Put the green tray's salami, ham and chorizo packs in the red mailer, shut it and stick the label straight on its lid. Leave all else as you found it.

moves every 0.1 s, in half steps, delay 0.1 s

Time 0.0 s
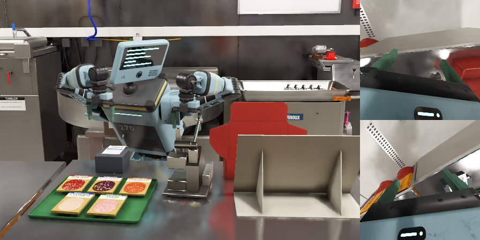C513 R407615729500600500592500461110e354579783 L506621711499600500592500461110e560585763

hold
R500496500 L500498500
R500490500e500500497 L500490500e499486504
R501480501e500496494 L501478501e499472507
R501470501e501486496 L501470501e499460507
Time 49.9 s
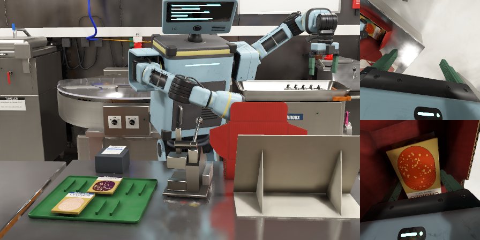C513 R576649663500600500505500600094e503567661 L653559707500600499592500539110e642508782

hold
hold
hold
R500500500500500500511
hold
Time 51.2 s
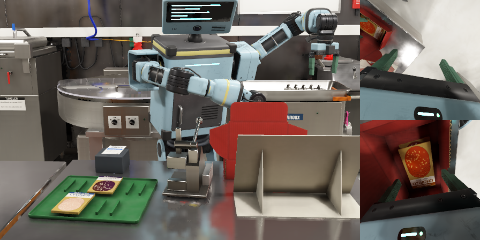C513 R575630664501600500505500600105e500558658 L653559707500600499592500539110e642508782

R437446552
R430452555
R428452559e451456483
R428454559e453456487
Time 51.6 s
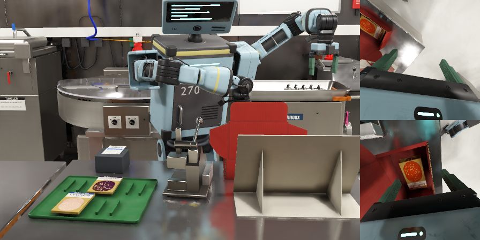C513 R561618675501600500505500600105e490548654 L653559707500600499592500539110e642508782

R430454557e457460492
R430454557e458464494
R443466545e468474497
R472484523
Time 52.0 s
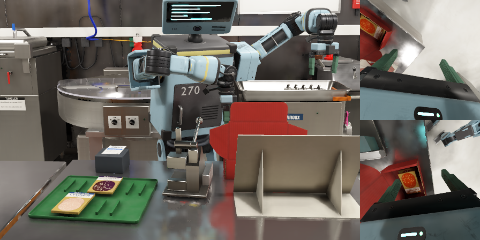C513 R546608687501600499505500600105e480539652 L653559707500600499592500539110e642508782

hold
hold
hold
hold
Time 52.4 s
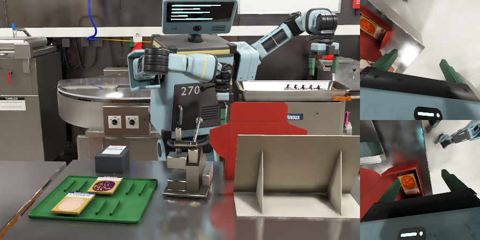C513 R545607689500600500505500600105e478538651 L654559707500600499592500539110e642508782

hold
L502500502
L506500505
L509500511
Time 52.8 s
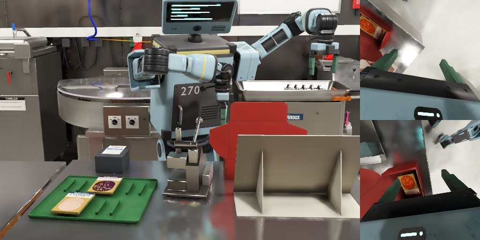C513 R544607689500600500505500600105e478538651 L654559707500600499592500539110e642508783

L512500517
L516502524498500500500e502506524
L519504530e501506530
L523504534498500502500e503510532
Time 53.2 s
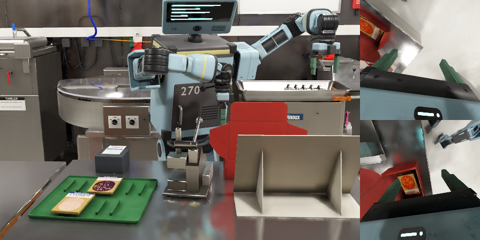C513 R544607689500600500505500600105e478538651 L657559711500600499592501539110e642509786

L524506539498502502500e504516537
L526512543498502502500e506520539
L524516545498502502500e506524541
L522518546498504504500e506528543
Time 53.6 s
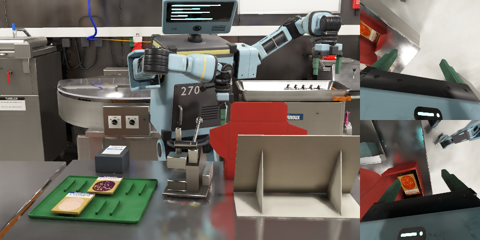C513 R544607689500600500505500600105e478538651 L662561719498600496593503538110e643513794

L520526546499506506500e508536541
L516528544497508506500e508538541
L512536539497510506500e508542539
L509540535495512508500e509546535
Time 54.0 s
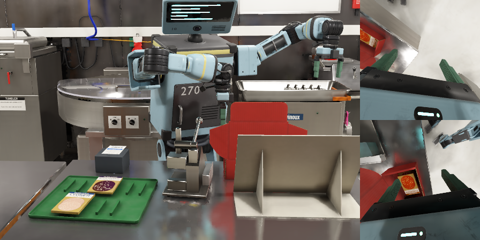C513 R545607689500600500505500600105e478538651 L666568730494600494595508532110e645522805

L501544528495516510500e509550529
L496546522495518510500e512556521
L491550513497522508500e513558515
L485550505495524508500e513558509
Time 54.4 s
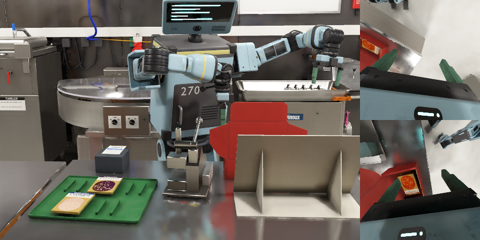C513 R545607689500600500505500600105e478538651 L665578734486599492597515517110e648534811

L478550496495526508500e514558501
L473548487495530508500e515558493
L468548479495532508500e516558483
L465540470493536505500e516558476
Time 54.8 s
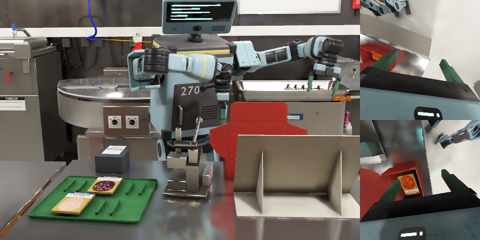C513 R544607689500600500505500600105e478538651 L660587732480598492598520498110e650544811

L461534464494538503500e515554469
L458528460494538501500
L456528459494538499500
L458514458492540497500e512524459
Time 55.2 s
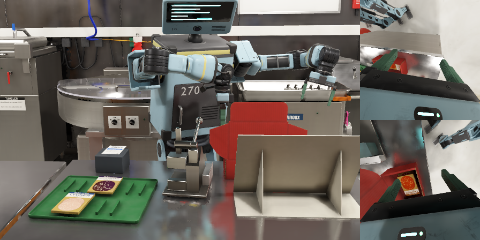C513 R544608689500600500505500600105e478538651 L651595724476597494593521470110e653555804

L456514457494540495500e511518453
L453508451495544493500e511516445
L454502453495542491500e510510445
L460504460497538492500e507506446
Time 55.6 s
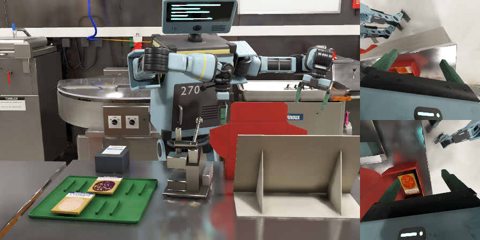C513 R544607689500600500505500600105e478538651 L641597714479598497578515440110e656561791

L463496464497536492500e507498454
L467494469497534490500e505494454
L471494473497532488500e502492458
L473490473497530488500e502488462
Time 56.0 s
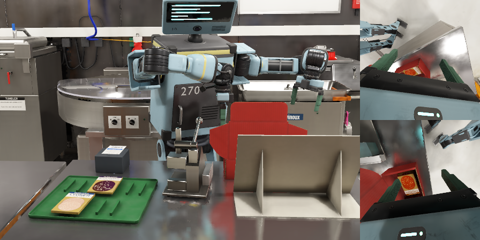C513 R544607689500600500505500600105e478538651 L634595707487599499561507421110e657560781

L476492478499526490500e501486466
L480492482499522490500e501488472
L483490484499520490500e499486474
L487492487499516492500e498488478
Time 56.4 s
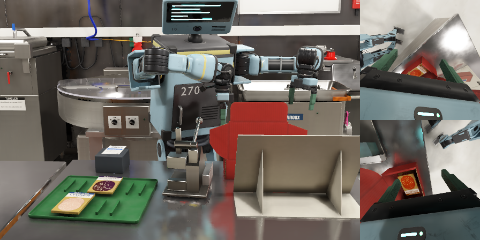C513 R545607689500600500505500600105e478538651 L629593703495600500546502411110e657557774

L491494489501512494500e500490484
L493496491501510494500e499492486
L494496495500508496500e499494490
L496498498
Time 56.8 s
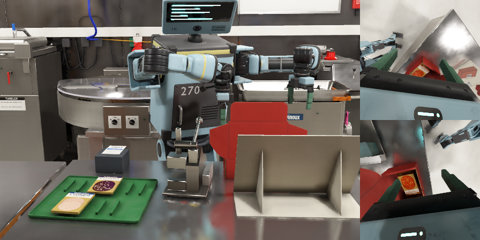C513 R544607689500600500505500600105e478538651 L628592701500600500540500408110e657555771

hold
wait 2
B499501499
B498504496
B498508493
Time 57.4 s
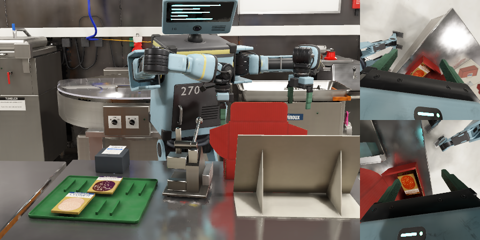C513 R544607689500600500505500600105e478538652 L627592701500600500539501408110e657555771

B497512490
B495516487
B494520483
B493523480
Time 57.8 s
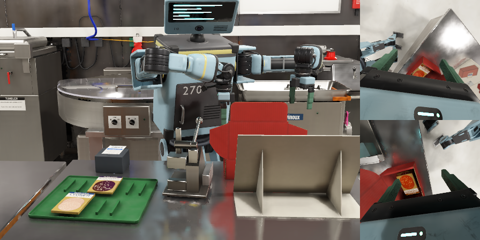C513 R546607691500600500508500600105e479538656 L630592700500600500536501407110e661555770

B493526478
B492530475
L502500500 B491532473
R502500500 B491534471
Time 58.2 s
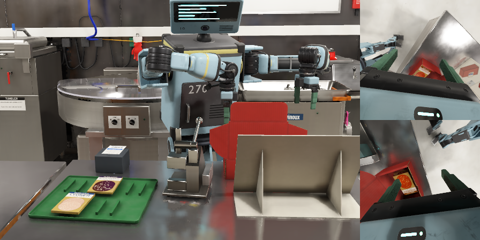C513 R551607697501600500516500599105e482538668 L635592700500600501529501404110e673555766

B490536470
B490537468
B490538468
B490539467
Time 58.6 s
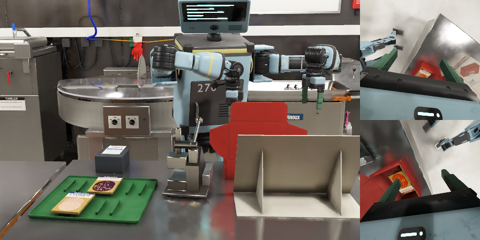C513 R559607703500600500525500597105e487538682 L642592699500600500520500402110e687555761

B489540467
B489539467
B490538468
B490537469
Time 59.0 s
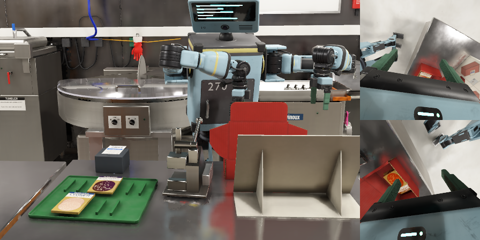C513 R566607709500600500533500594105e492538692 L649592697500600501512501401110e697555756

B491535470
B491533472
B491531474
B492527477
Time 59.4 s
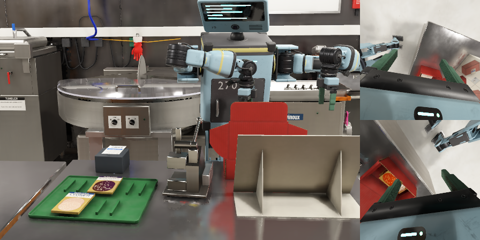C513 R575607714500600500542500591105e500538706 L657592694500600501502501400110e711555748

B493525479
B494521482
B495518484
B496514488
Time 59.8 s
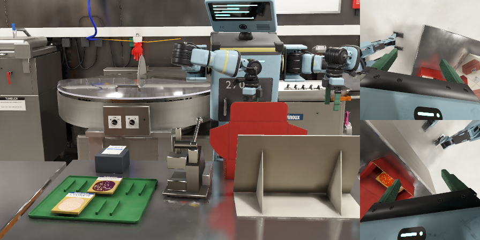C513 R581607717500600500548500588105e505538713 L661592693500600501496501400110e718555742

B497510491
B498506495
hold
hold
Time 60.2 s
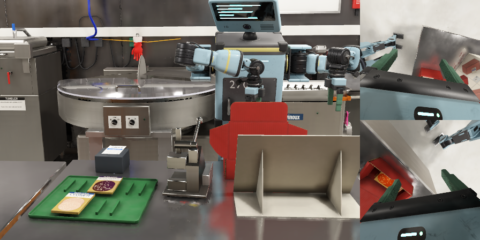C513 R583607718500600500550500587105e506538715 L662592692500600501493500400110e720555741

R493498494500498500460 L494500496500500500460
R470488467499494498460 L471500479500500506460
R446476437498488494460 L444500461501500513460
R431470422497486493460 L430500452501498513460
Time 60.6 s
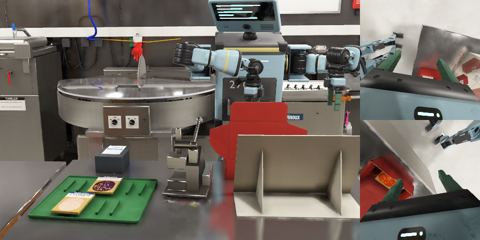C513 R579605714501600499547500588077e499538717 L658592689497600501493500400079e716555736

R429470420497484493472 L427500449501498513470
R431468422498484494500 L431500449499500515500
R433468421498484494500e450498526 L432500451499500515500
R433468421498486494500 L432500451499498515500
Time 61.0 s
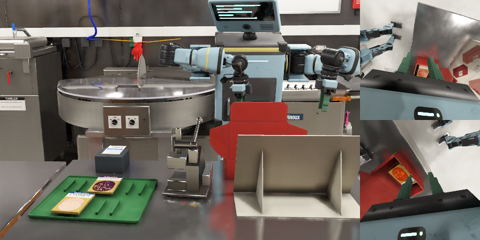C513 R565600699506600499537499593042e488539721 L644592680488599501494501400042e709556728

R431470422498486494500 L431500449499498515500
R429472422498484494500 L434502446499500515500
R430470420496484495500 L439502442499500513500e449500462
R437474415496484495500 L449502436499498515500
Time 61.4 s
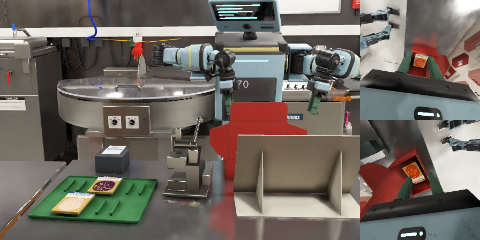C513 R548592680512599499525498597042e479540726 L628592667475597502494500400042e696558716

R444480410497484493500 L462502429499498515500
R454490404497484493500e527506481 L474504422499500515500
R466498400498486494500e547504471 L482508421499500513500
R478502405497486497500e561508468 L490508429499498513500
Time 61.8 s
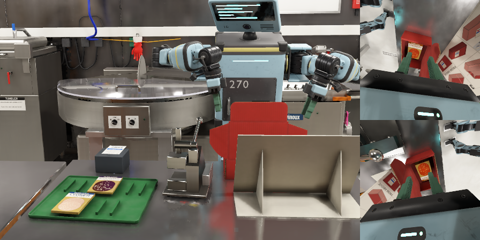C513 R537589660518598499513499599042e484542722 L620592652465594502494501400042e684559710

R487504417497488497500 L493504436500498511500
R491502433497490497500 L495500448499500509500
R494506464 L497504471
R499504487 L501502491
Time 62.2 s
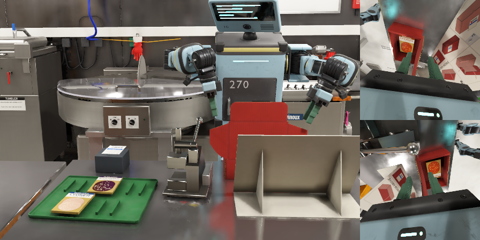C513 R533589644521598500505499600042e497544716 L618593639458591503495501400042e674559706

R502500499498500501500
hold
hold
hold
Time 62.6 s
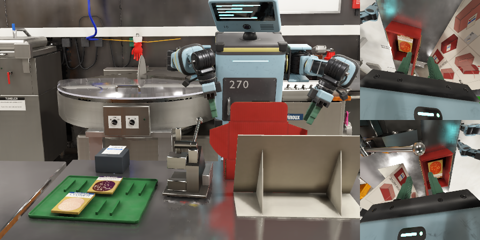C513 R534589643521598499505500600042e497544716 L618593639458591502495500400042e675559706

R502502499
R502502499 L500502500
hold
hold
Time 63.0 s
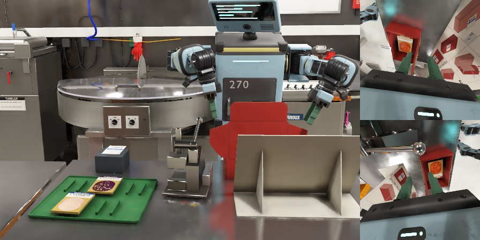C513 R534590643521598499505500600042e497545716 L618594639458591502495500400042e675559706

hold
R506526504500502500500 L484520504
R512552508 L470540505
R513566506500502500500 L467552504
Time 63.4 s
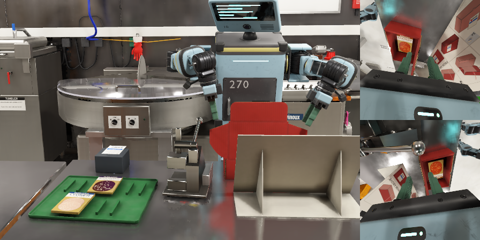C513 R535595644521598499506500600042e496548716 L615598640458591502495500400042e674561706

R511558500 L473546502
R511546500 L482540503
R509534501e504510499 L488530502
R504518500 L494516500
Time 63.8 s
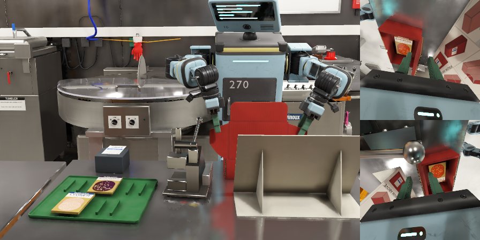C513 R537606644521598499506500600042e495552716 L610607640458591502495500400042e672566706

hold
hold
R500500500500500500460 L500500500500500500460
R500500500500500500460
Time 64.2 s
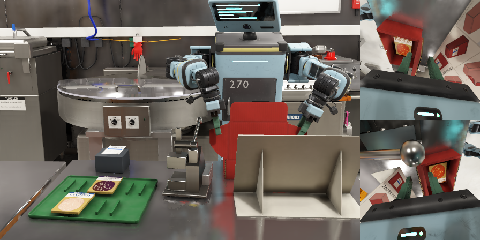C513 R537606644521598499507500600042e495552716 L610607640458591502495500400040e671566706

R500500500500500500463
hold
hold
hold
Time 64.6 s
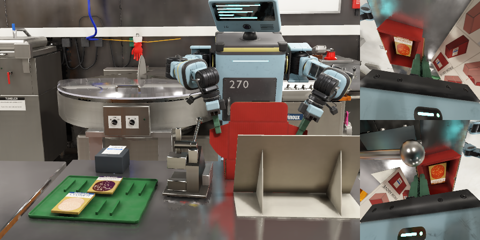C513 R537606644521598499507500600002e495552716 L610607640458591502495500400003e671566706

R500500500500502500500 L500500500500496500500
R501500504500516500500 L500500504500484500500e521496505
R503500507497530499500 L499500509500470500500
R504500509497536499500 L499500513500464500500
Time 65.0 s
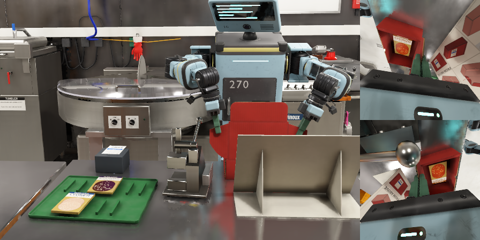C513 R538606645520598496518500598002e493552717 L610607641458591497506500400002e676566707

R504500509499536498500 L499500513500464500500
R505500509500536500500 L496498512502464499500
R505500509499538498500 L495498510502462499500
R505500509499538498500e486488508 L494498511502462499500
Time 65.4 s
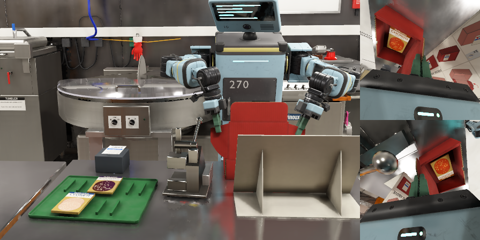C513 R538606647519598491543500590002e488551719 L610607644460591486533499406002e682567710

R505500509499538498500 L494500511500464500500
R507500508499538498500 L494500511500464500500
R508500510497536499500 L494502511500464500500
R508500510497536499500 L492500512500464500500e509492501
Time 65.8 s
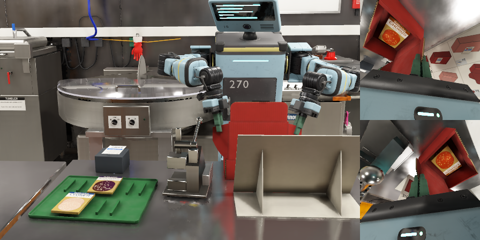C513 R540607649516598486564500577002e487549720 L609607646465590476555499416002e685566711

R507500508497536499500 L492500512500464500500e504490500
R509500507497538499500 L490500513500464500500
R509500507497538499500 L489500511500464500500
R509502507497538499500e501488502 L489502511500462500500
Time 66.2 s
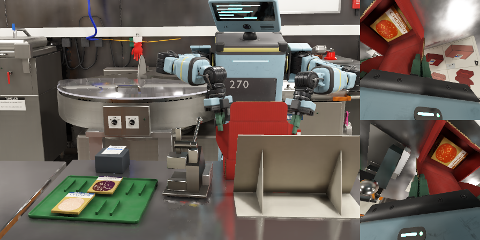C513 R541607651511597480584502554002e485547721 L607607648473590465577498437002e686565711

R509500507497536497500e501486502 L489500511498464501500
R509500507495536498500 L489500511498464501500
R509502507495536498500 L488502509498464501500
R509502507495536498500 L489504511496464501500
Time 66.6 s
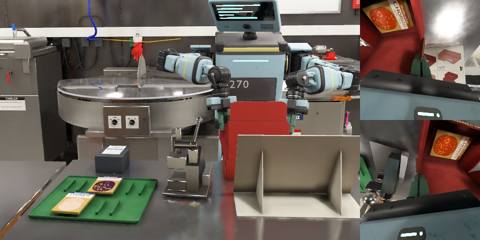C513 R543607653507597476595502533002e486545721 L605607650481588457590498457002e684565710

R510502509493536498500 L489504511496464501500
R510502509490536497500 L489504511493464503500
R511504511488536496500 L490504513491466504500
R510506515481532496500e495490504 L491508516486468503500e484506493
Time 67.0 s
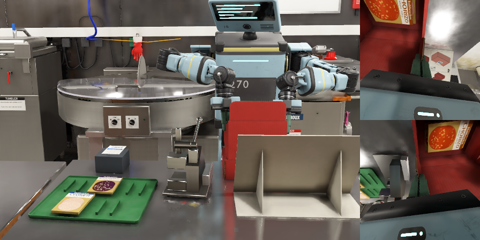C513 R546607655501595470600501507002e486544721 L602608652492586449598499482002e680566709

R509510518478528498500e491490505 L493512520480472503500
R505514524471518498500e484496508 L497516525474482504500
R502518527468510500500 L499520526470492501500
R501522530467504502500 L502524527468496500500
